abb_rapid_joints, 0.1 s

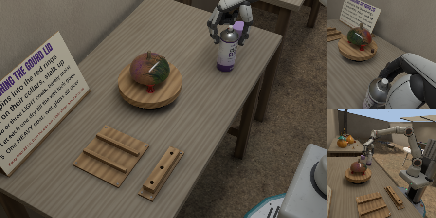R joints 45 25 83 16 89 -96, 567 -283 931, -11 30 -95, 95 31 -1, 62, tips 22 24 177, 34 108 179, 9 107 178, -14 57 94, -30 55 85. Torso joints 367. Base. Camera 167 902 1920, 33 -58 -74, -87 -49 0
MoveAbsJ [45.5,25.2,82.5,16.1,88.6,-96.1], vmax, fine, tool0;
g_MoveTo 62.1;
Set_thumb [21.8,23.8,176.6];
Set_index [33.9,107.8,178.5];
Set_middle [8.8,106.6,178.0];
Set_ring [-14.2,57.1,93.5];
Set_little [-29.9,55.1,84.6];
Set_torso [367.5];
Set_base [0.0,0.0,0.0];

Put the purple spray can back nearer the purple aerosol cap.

g_MoveTo 45.8;
Set_thumb [22.2,33.2,175.6];
Set_index [33.3,101.6,177.9];
Set_middle [8.8,102.1,177.0];
Set_ring [-14.3,57.1,91.9];
Set_little [-29.6,55.6,83.2];
Set_base [0.1,0.0,0.0];
